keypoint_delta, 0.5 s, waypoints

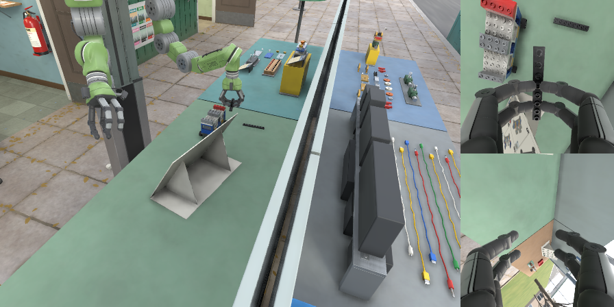R -349 489 726, 29 67 -69, 69 -64 -33, 59, tips 19 -38 147, 18 38 147, -18 37 146, -18 -38 146. L 38 676 1269, 4 100 -2, 99 -4 -10, 4, tips 18 11 129, 18 -10 129, -18 -13 131, -18 13 131. Base. Camera 880, 3 61 79, 100 -5 0

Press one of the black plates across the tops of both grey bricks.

R501500499497504502503498499t500500500i500500500m500500500r500500500 L392544530496500497507500504t500494496i500512493m500516490r500484490 B500500500
